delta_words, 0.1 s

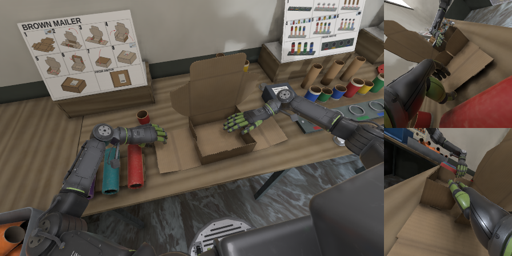R 213 673 442, -33 89 -31, -91 -39 -15, 29, tips 55 104 74, 27 144 96, 4 153 102, -18 144 98, -40 124 81. L -164 646 390, 25 93 27, -93 30 -19, 47, tips 14 -16 124, 21 -77 125, 4 -78 125, -12 -78 122, -28 -80 109. Base. Camera 686, -2 81 59, 100 3 0

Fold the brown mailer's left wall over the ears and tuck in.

R right 1 down 9 near 2 tipnear 2 tipright 1 close 1t500500501i500499501m500500500r500500500l499501497 L right 7 down 14 away 3 tipright 2 open 1t500500500i500500500m500500500r500500500 B500500500
